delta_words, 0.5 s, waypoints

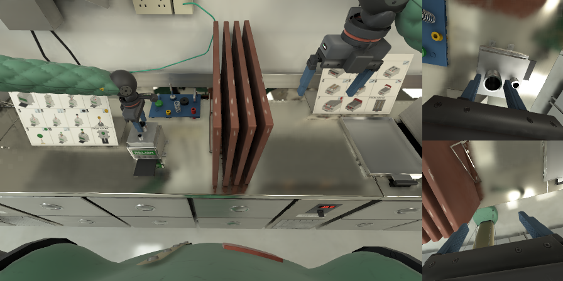R 280 304 365, 0 100 0, 100 0 -2, 110. L -294 615 520, 0 100 0, -4 0 -100, 50. Base. Camera 1650, 0 82 58, 100 0 0

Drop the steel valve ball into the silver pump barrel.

R right 0 L left 6 up 27 away 67 cw 14 close 10 B500500500
